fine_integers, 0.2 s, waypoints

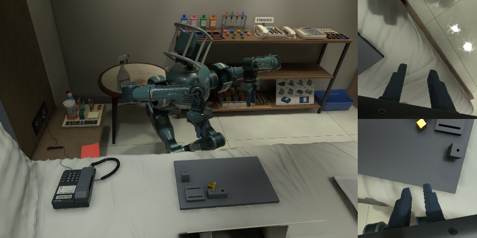R 474 -190 782, 27 2 -96, 4 -100 -1, 20. L 386 176 807, 24 9 -97, -32 95 1, 34. Base. Camera 1244 -753 1547, -70 40 -59, 47 88 4
47420,-18991,78152,-31002,-631,-4218,1983,38649,17571,80746,-4718,28451,723,3425,0,0,0

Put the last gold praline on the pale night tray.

52361,-20553,76349,-31146,1128,-4377,1983,38685,17553,80738,-4718,28456,721,3425,-4,-7,-3
